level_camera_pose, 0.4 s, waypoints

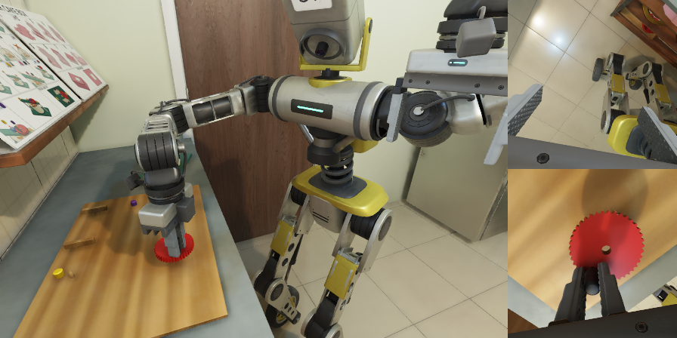R -167 364 392, -1 100 -1, 22 1 97, 15. L 257 132 339, 0 100 0, -67 0 74, 110. Base. Camera 441, -1 44 90, 100 3 0
R458591348499600499522501597015 L564533335500600500433500574110 B500500500

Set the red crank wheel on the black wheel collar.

R449583385500600500497500600000
